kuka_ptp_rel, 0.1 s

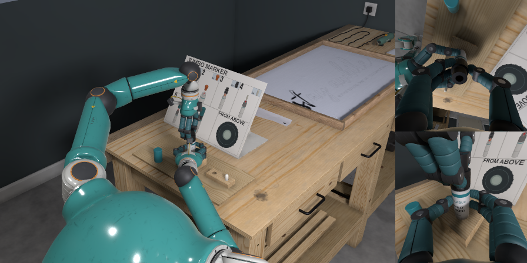R joints 69 -12 -38 80 -22 -48 130, 576 286 88, 81 56 -17, 56 -83 0, 25, tips 0 -21 145, 12 21 146, -12 21 146. L joints 115 70 -75 78 -79 98 48, 583 292 138, 0 0 -100, 97 23 0, 21, tips 0 19 144, 12 -17 146, -12 -21 146. Torso joints 405. Camera -430 -521 914, 68 53 -51, 61 -79 0

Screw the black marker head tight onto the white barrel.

R: GRIP(10.4)
L: PTP_REL {A1 -0.48, A2 -0.12, A3 0.80, A4 0.11, A5 -0.36, A6 0.28, A7 -11.37}
L: GRIP(6.3)
